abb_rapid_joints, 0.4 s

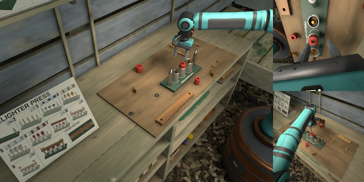R joints -10 11 88 0 81 102, 755 121 174, 0 -1 -100, 100 -3 0, 52. Camera 513 1213 960, 31 -64 -70, -90 -44 0
MoveAbsJ [-10.0,10.6,87.9,-0.3,81.3,101.9], vmax, fine, tool0;
g_MoveTo 51.8;

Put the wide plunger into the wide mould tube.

MoveAbsJ [-10.4,21.4,75.9,-0.3,82.6,102.3], vmax, fine, tool0;
g_MoveTo 58.8;
